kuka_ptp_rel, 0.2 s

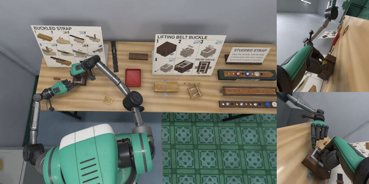R joints 86 1 -53 51 93 -72 -53, 601 136 65, -1 25 -97, -3 97 25, 0, tips 21 44 80, 17 51 125, 6 43 74, -10 40 66, -22 39 60. L joints 33 48 -14 98 123 -58 -97, 558 166 51, 51 -59 -62, 14 77 -62, 3, tips 15 -34 124, 16 -60 125, 7 -44 64, -10 -41 57, -22 -41 52. Torso joints 168. Base. Camera 121 -187 1149, 28 -5 -96, -16 -99 1

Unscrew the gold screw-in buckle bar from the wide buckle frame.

L: PTP_REL {A1 -2.73, A2 -4.13, A3 2.95, A4 -2.97, A5 5.33, A6 -1.25, A7 -2.69}
L: GRIP(0.0)
L: SET_thumb({thumb_x -0.2, thumb_y -2.1, thumb_z -1.0})
L: SET_index({index_x 0.0, index_y 3.5, index_z -0.9})
L: SET_middle({middle_x 0.0, middle_y -1.0, middle_z 0.1})
L: SET_ring({ring_x -0.9, ring_y -0.7, ring_z -0.4})
